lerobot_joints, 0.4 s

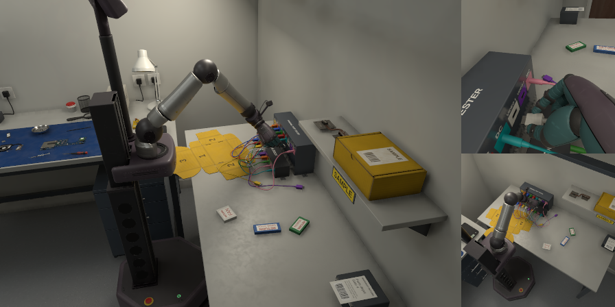R joints -3 49 20 92 93 -61 2, 667 31 970, 64 -2 -77, -3 -100 1, 7, tips 13 31 125, 17 61 127, 7 45 63, -11 44 55, -22 42 50. Torso joints 725. Base. Camera 205 -1341 1819, 13 84 -53, 98 -17 -4
{"j1.pos": -3.4, "j2.pos": 48.6, "j3.pos": 20.2, "j4.pos": 91.5, "j5.pos": 93.0, "j6.pos": -60.7, "j7.pos": 1.7, "grip.pos": 7, "thumb_x.pos": 13.3, "thumb_y.pos": 31.3, "thumb_z.pos": 125.3, "index_x.pos": 16.5, "index_y.pos": 60.7, "index_z.pos": 126.7, "middle_x.pos": 6.8, "middle_y.pos": 45.5, "middle_z.pos": 62.8, "ring_x.pos": -10.6, "ring_y.pos": 43.6, "ring_z.pos": 55.4, "little_x.pos": -22.4, "little_y.pos": 41.7, "little_z.pos": 50.3, "t1.pos": 725.4, "forward.pos": 0.0, "left.pos": 0.0, "turn_left.pos": 0.0}

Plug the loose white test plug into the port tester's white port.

{"j1.pos": 1.0, "j2.pos": 48.8, "j3.pos": 21.8, "j4.pos": 92.7, "j5.pos": 98.0, "j6.pos": -58.5, "j7.pos": -9.3, "grip.pos": 0, "thumb_x.pos": 16.6, "thumb_y.pos": 48.5, "thumb_z.pos": 120.4, "index_x.pos": 18.2, "index_y.pos": 44.0, "index_z.pos": 120.9, "middle_x.pos": 6.8, "middle_y.pos": 45.5, "middle_z.pos": 62.9, "ring_x.pos": -10.4, "ring_y.pos": 43.4, "ring_z.pos": 55.3, "little_x.pos": -22.0, "little_y.pos": 41.6, "little_z.pos": 50.3, "t1.pos": 725.3, "forward.pos": 0.0, "left.pos": 0.0, "turn_left.pos": 0.0}
